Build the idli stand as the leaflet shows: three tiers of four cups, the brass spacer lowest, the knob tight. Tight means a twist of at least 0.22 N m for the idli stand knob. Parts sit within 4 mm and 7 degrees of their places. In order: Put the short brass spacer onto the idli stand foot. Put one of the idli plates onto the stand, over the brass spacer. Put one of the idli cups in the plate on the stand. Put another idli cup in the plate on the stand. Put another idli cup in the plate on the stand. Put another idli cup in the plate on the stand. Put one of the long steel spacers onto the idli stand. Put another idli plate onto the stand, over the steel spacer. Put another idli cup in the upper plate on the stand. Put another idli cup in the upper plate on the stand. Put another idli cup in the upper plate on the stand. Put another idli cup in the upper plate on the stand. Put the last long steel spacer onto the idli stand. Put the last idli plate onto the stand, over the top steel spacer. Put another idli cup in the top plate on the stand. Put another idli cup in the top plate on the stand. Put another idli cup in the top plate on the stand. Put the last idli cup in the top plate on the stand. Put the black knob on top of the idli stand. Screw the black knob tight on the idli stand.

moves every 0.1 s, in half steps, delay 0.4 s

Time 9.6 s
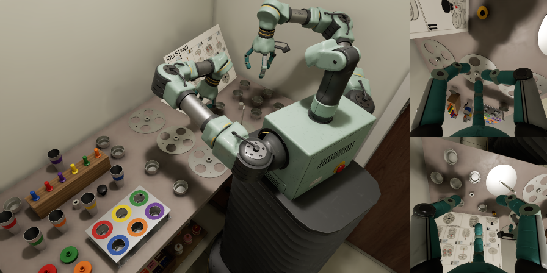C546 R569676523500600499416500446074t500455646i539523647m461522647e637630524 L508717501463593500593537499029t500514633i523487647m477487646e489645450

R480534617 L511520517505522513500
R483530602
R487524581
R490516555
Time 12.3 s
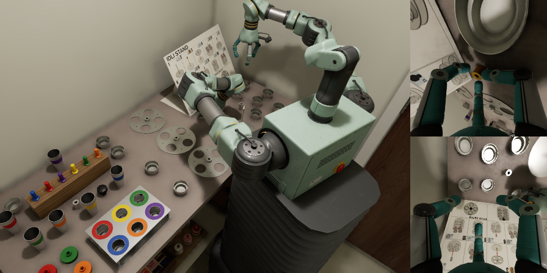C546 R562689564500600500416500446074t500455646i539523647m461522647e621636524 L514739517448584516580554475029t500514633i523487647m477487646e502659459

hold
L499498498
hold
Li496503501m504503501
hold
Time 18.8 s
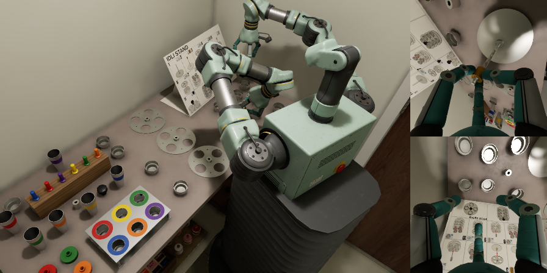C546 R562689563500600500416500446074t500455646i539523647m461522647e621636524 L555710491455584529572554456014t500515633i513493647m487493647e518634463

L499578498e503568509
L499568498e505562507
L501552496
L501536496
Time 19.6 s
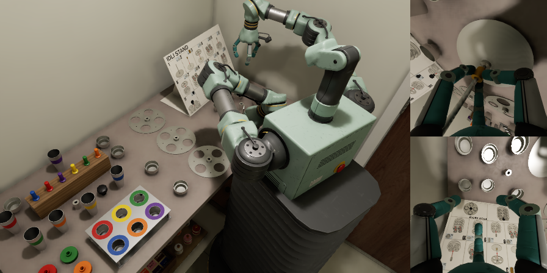C546 R562689563500600500416500446074t500455646i539523647m461522647e621636524 L555734491455584529572554456014t500515633i513493647m487493647e520653466

hold
Lt500501500i504498499m496498499
Lt500501500
Lt500500501i504498499m496498499
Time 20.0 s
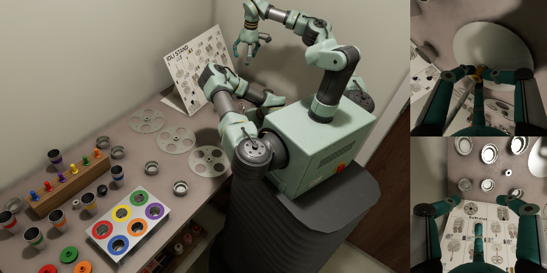C546 R562689563500600500416500446074t500455646i539523647m461522647e621636524 L555736491455584529572554457014t500515633i513493647m487493647e520654466

Lt500499500i505497499m496498499
Li506496501m494496501
Li504497501m494496501
Li502499502
Lm498499501
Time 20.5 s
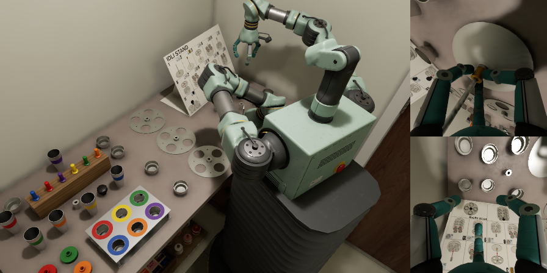C546 R562689564500600500416500446074t500455646i539523647m461522647e621636524 L555736491455584529572554456021t500515633i518491646m483491646e520654466

hold
hold
R503510503 L499482498t500525509i509494489m492495490
R506526511 L499464498t500524508i509494492m492495493
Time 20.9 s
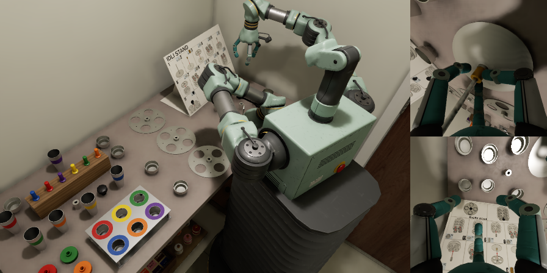C546 R562689563500600500416500446074t500455646i539523647m461522647e621636524 L555736491455584529572554456028t500515633i522488648m477487647e520654466

R513552523 L499434498t500516506i508495499m493496500
R518576532 L499408496t500499498i502498502m499499502
R524596538 L501382496t500501498i502498496m498499496e488416485
R527610541 L501366496t500500495i502499495m500500493e486406479
R527614539 L501362497t500501496i503499495m498498495e485408476
R521608535 L499368496i499501494m501500494
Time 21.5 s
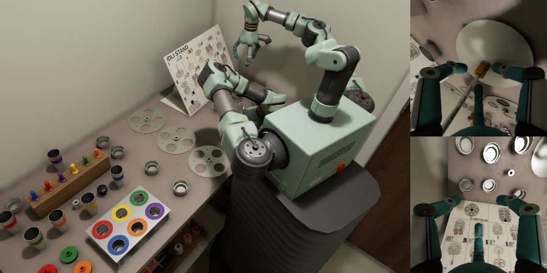C546 R563694566500600500416500446074t500455646i539523647m461522647e621640525 L555730491455584529572554456054t500536641i530483643m470483643e519647466

R513590523 L499388496499498498500t500499498m502501495
R506566511 L494414494497492497500i497501495
R503540503 L480446486495480491500t500499498
L462474477491470486500t500497499i498501499m501501499
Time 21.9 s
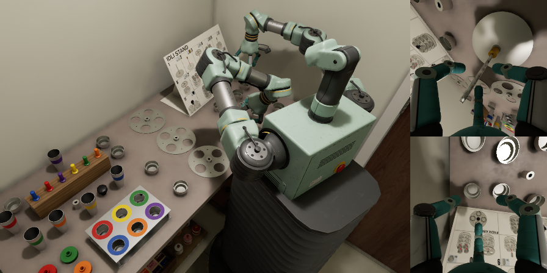C546 R567712573500600499416500446074t500455646i539523647m461522647e620651527 L555710491455584529572554456054t500535636i531482638m470483638e517632462

L437502467491462480500t500495501i493504497m507504497
L416522462490458478500t500500501i501500500m499500500e396548469
L399540466492456477500t500500498i502499500m499499500e382568462
L390552478494456477500e379576452
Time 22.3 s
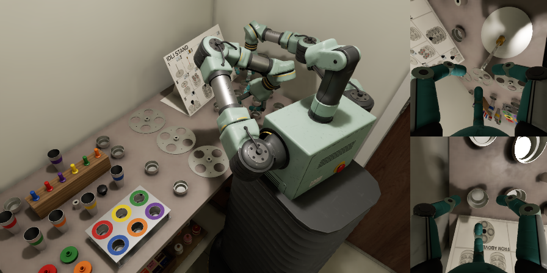C546 R568723576500600500416500446074t500455646i539523647m461522647e619657526 L554697490456586525576551460049t500534634i527484632m472484633e513626458

L387562492494456477500t500500498i502499501
R501496496 L386568503496456476500
L385570505498456475500
L384570503499456475500
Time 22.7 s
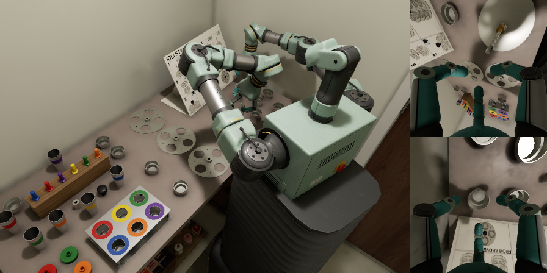C546 R568723576500600500416500446074t500455646i539523647m461522647e619657526 L541701485463592511589539476046t500532634i527485632m473485632e496634453

L383570499502458476500
L386568496502458476500
L394566494505458477500
L407560491505456477500
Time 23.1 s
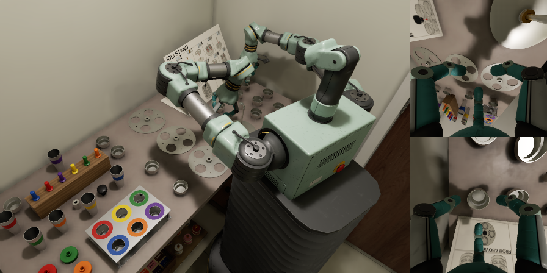C546 R568723576500600500416500446074t500455646i539523647m461522647e619657526 L523712485474597501597526498048t500532632i528484633m473484632e479646442

L429552491506456476500
L450540492507458478500
L472526493507470485500
hold
